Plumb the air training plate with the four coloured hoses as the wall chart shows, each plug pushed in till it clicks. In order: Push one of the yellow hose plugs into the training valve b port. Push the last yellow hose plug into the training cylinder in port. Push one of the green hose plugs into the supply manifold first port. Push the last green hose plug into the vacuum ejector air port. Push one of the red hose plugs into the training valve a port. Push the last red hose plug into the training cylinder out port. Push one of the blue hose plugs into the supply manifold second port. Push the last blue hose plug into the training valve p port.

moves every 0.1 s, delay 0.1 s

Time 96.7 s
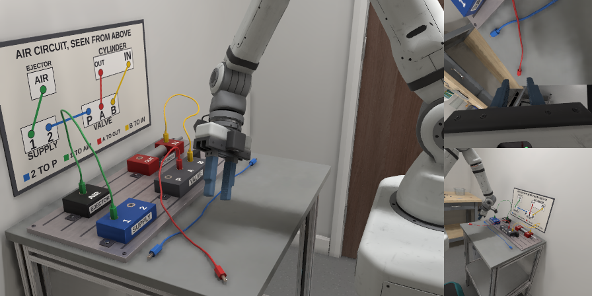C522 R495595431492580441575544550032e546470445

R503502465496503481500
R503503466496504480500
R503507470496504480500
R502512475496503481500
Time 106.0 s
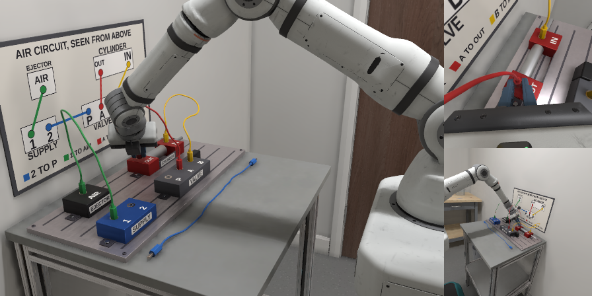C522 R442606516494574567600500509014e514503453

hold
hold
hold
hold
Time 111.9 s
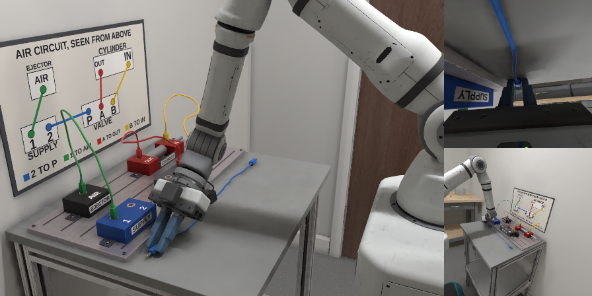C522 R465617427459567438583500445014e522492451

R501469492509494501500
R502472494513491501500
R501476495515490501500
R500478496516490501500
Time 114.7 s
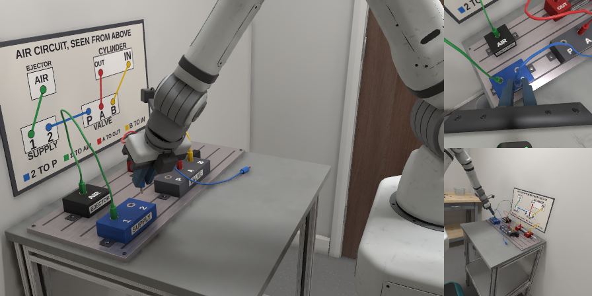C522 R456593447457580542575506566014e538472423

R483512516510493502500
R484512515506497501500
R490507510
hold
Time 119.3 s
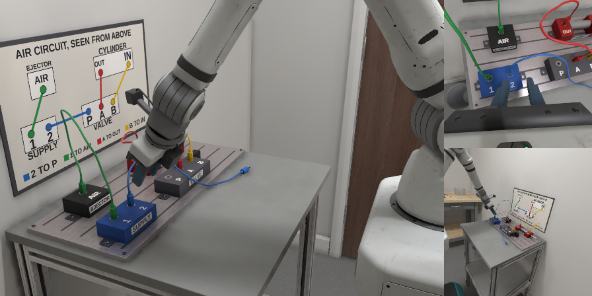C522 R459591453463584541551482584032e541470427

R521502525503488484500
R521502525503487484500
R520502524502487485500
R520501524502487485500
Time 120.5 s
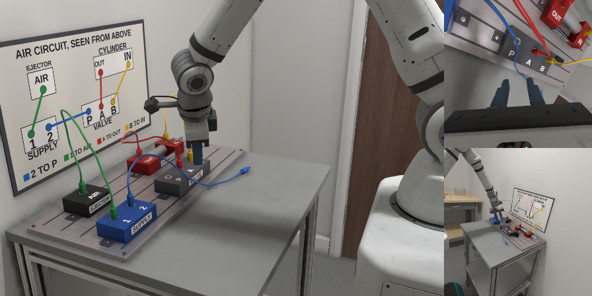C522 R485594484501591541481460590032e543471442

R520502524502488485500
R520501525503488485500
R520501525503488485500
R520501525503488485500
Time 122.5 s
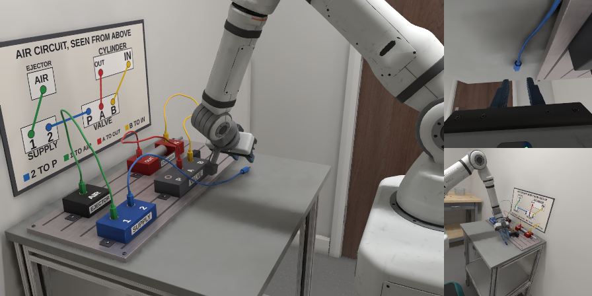C522 R512610517533567567410500545032e529488458

R502516502500503500500
R501518502500503500500
R500514501500503500500
R501511500
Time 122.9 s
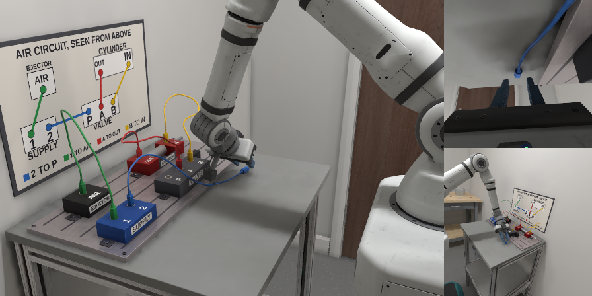C522 R512615518536567565412500548032e526493461

R501510500
R500507500
hold
hold
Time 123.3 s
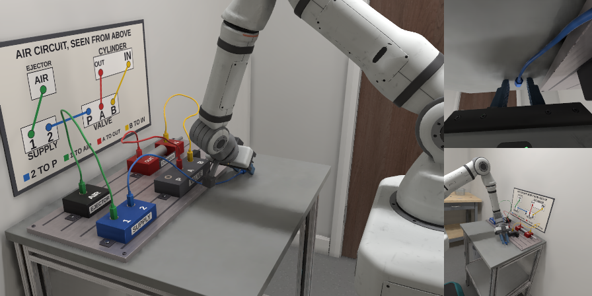C522 R512619518537566565413500549032e524495462

R500501500499500500468
hold
hold
hold
hold
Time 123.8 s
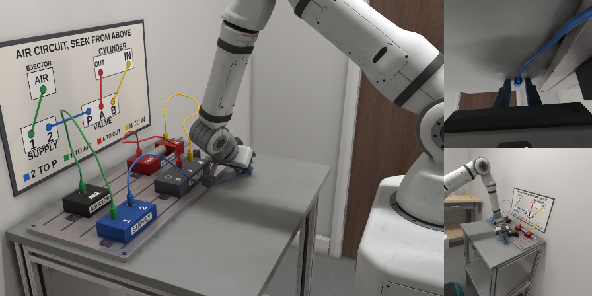C522 R512619518536567565413500549017e524495462

hold
hold
hold
R499488497498501500500
R497475495496504499500
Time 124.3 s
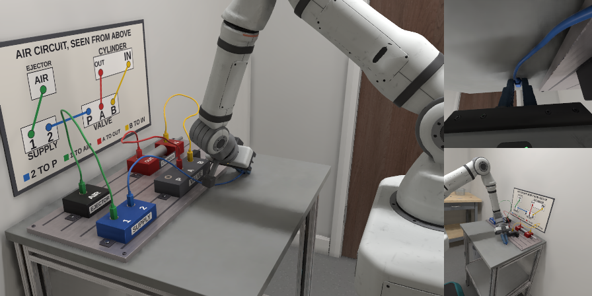C522 R512618517537567565413500549014e525493461

R496470494492508497500
R496476495488511496500
R495482495486513495500
R495484494485513496500
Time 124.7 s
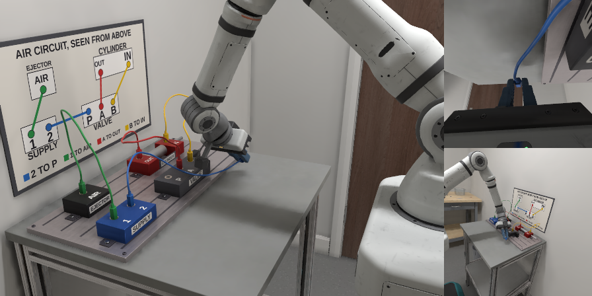C522 R510608515546573551420511558014e530488461

R495486493485513496500
R495486493486513497500
R494487493485513497500
R493488492485513499500
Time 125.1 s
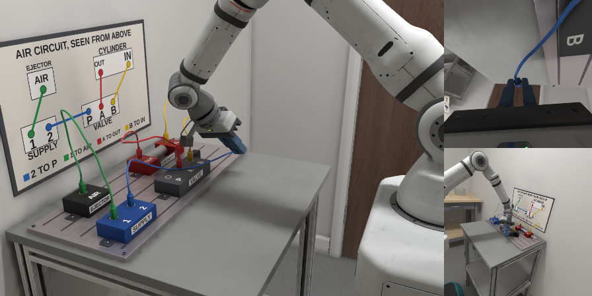C522 R508601512557578525432528568014e530490464

R493489492484513501500
R493488491484512503500
R493489490485512504500
R493490489485512505500
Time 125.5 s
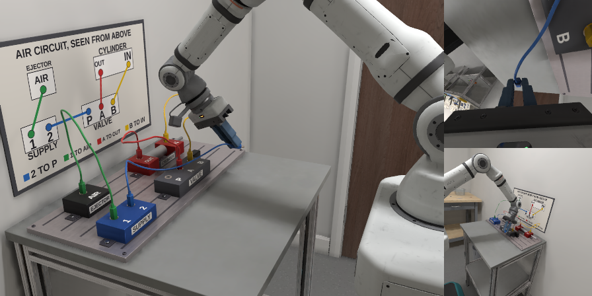C522 R505597509558582496444543571014e532492469

R492492489485511507500
R491492489485510509500
R491492489486511510500
R490493488487511511500
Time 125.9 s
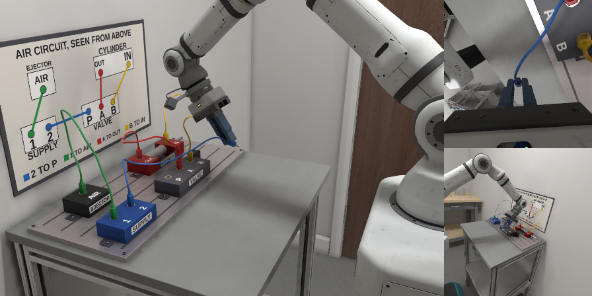C522 R501593504546584470449552569014e535492474

R490494487489511512500
R489494486490511513500
R489494486492512514500
R488495486493512515500
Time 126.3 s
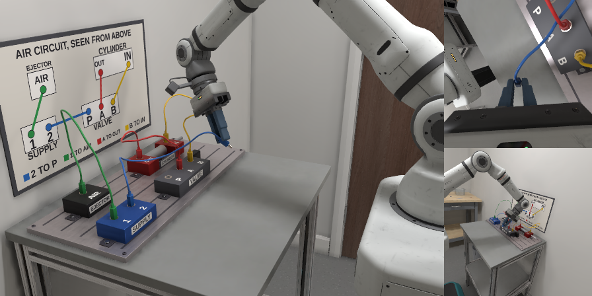C522 R497590499525584451451554568014e540489475

R488496487495512516500
R488496488496512516500
R488497489498512516500
R488498490499512516500
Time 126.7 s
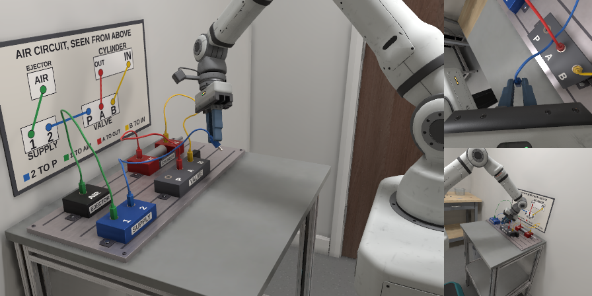C522 R492589493497583444451548573014e546483474

R487499490501513515500
R487500491502514514500
R486501492503514514500
R486501493504514513500
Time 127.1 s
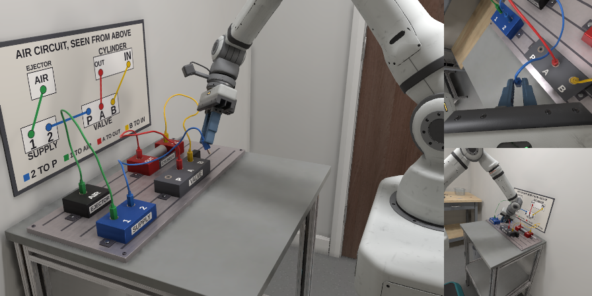C522 R486589489469580448457537582014e551477471

R485501494506515511500
R485502494508516509500
R485503495509517508500
R486505496509517506500
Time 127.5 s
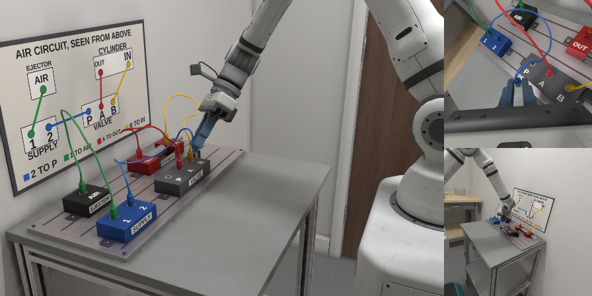C522 R480590487447577465472523593014e554473464

R486505498510517505500
R485505499510516504500
R484506499510516504500
R483508500509516504500
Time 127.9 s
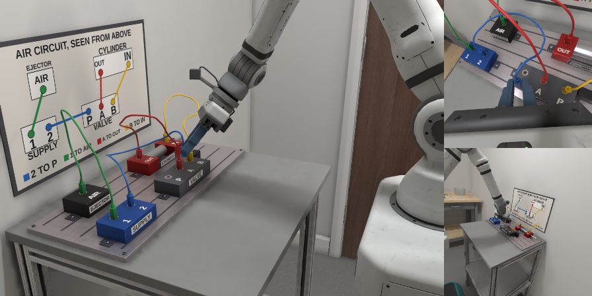C522 R474592486436576489494508599014e552471458

R481511501507512502500
R479512502504507501500
R484508502
hold
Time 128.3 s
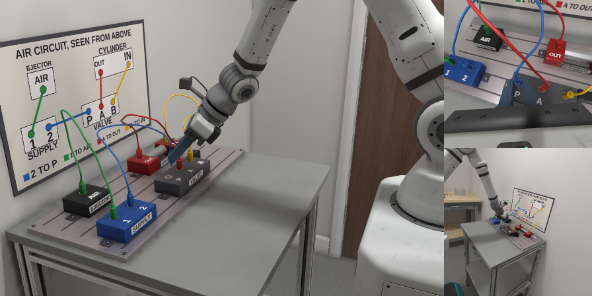C522 R466597486434575505508500600014e546474456

hold
hold
hold
hold
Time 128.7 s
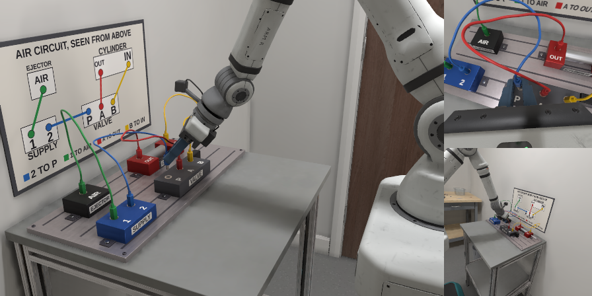C522 R465597486434575505508500600014e545474456

hold
hold
R500507502
R501513503
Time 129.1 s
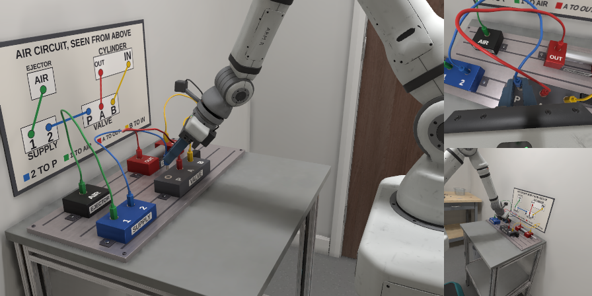C522 R465597486434575505508500600014e545474457

R500514503
R500510502
R501509500
R501509500
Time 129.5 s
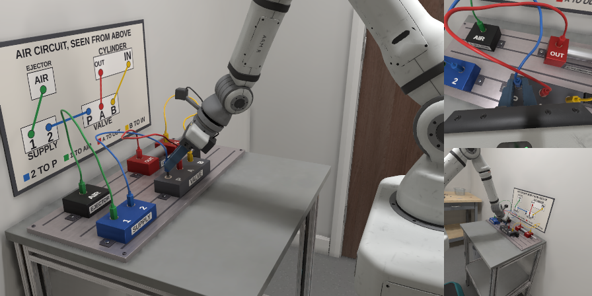C522 R465602487434575505508500600014e542478459

hold
R500504500
hold
hold
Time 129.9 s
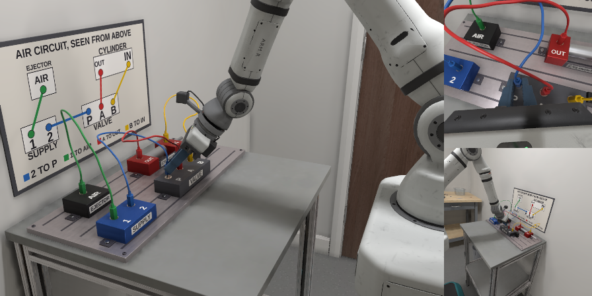C522 R465603487433574505508500600014e541478460

R500505500
R501509500
R500512500
R500514500
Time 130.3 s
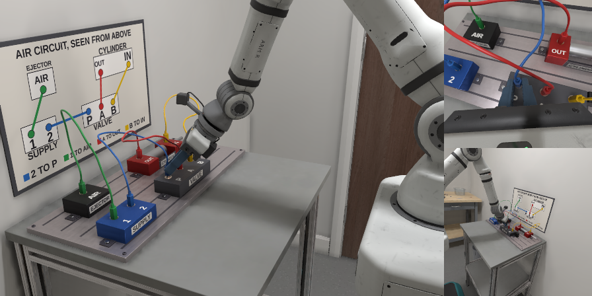C522 R465604487432573505508500600014e540479461

R500514500
R501508500
R500503500
R500498500
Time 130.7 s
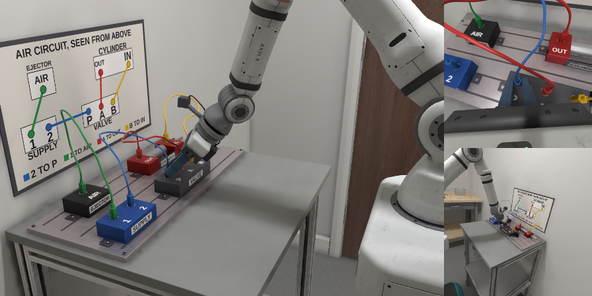C522 R465606487432573505508500600014e540480461

R500497500
hold
hold
R501500500
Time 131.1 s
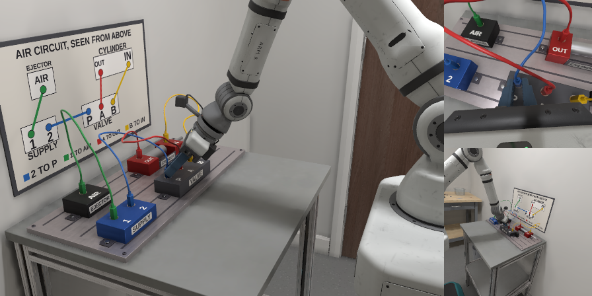C522 R465606487434575505508500600014e540479460

R501503500
R501506500
R501509500
hold
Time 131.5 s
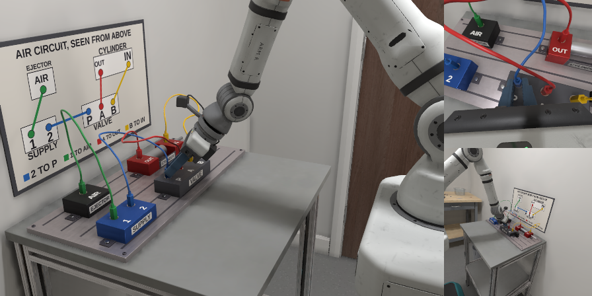C522 R465606487433574505508500600014e540480461

hold
R500505500
R500501500
R500500500
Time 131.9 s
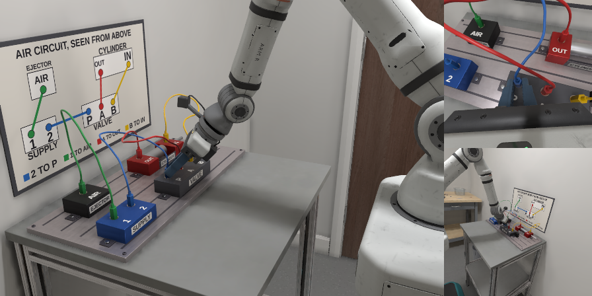C522 R465606487433574505508500600014e540479461

hold
hold
R501500500500500500518
hold
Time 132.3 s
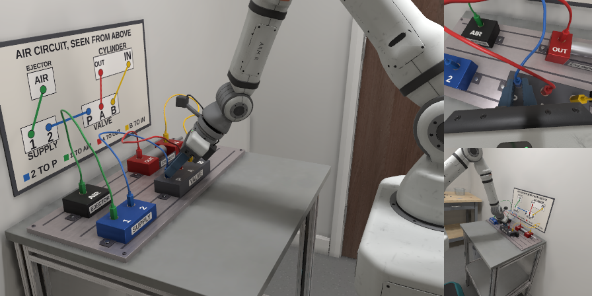C522 R465606487433574505508500600016e540479461

hold
hold
hold
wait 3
R510494499
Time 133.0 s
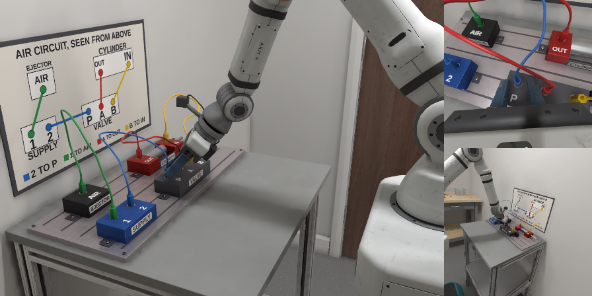C522 R466606487433574505508500600032e540479461

R520487498
R529478497
R532473496
R534467495
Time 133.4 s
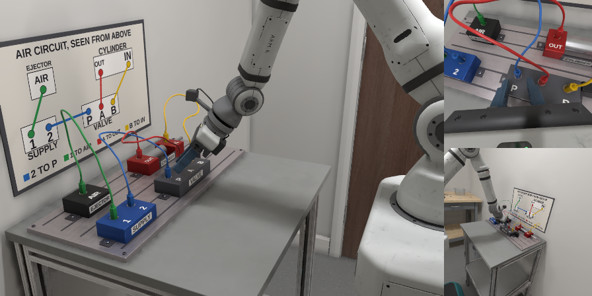C522 R474599487433574505508500600032e550472458

R533463492
R530459488
R525457484
R522456483
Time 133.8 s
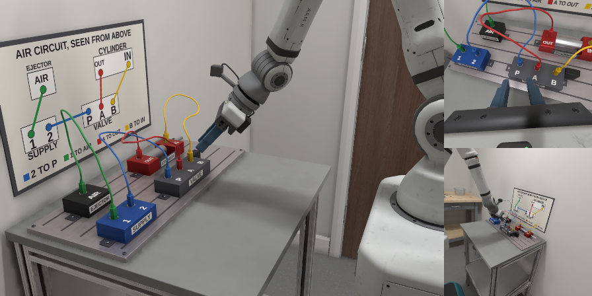C522 R488583483433574505508500600032e569460446

R520457483
R516464486
R512474490
R506487495
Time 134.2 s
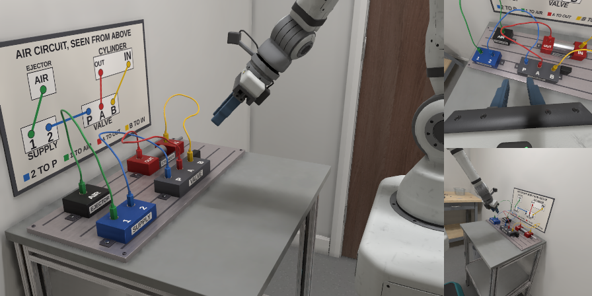C522 R495567476433574506508500600032e585455432

hold
hold
hold
hold
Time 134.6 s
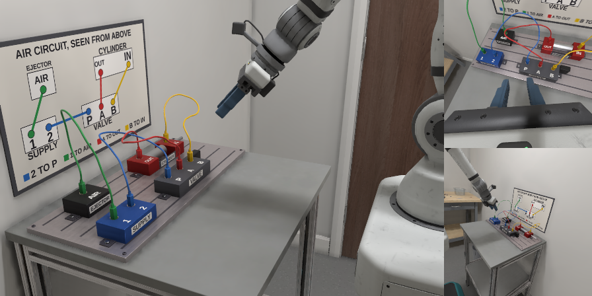C522 R496565475433574505508500600032e586455431

hold
hold
hold
hold
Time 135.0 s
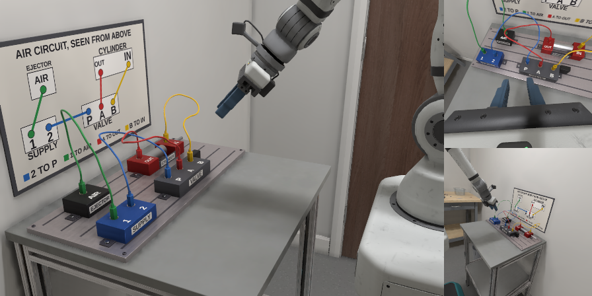C522 R496565475433574505508500600032e586455431

hold
hold
hold
hold
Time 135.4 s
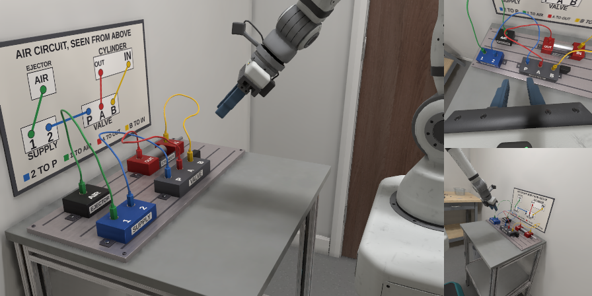C522 R496565475433574505508500600032e586455431

done
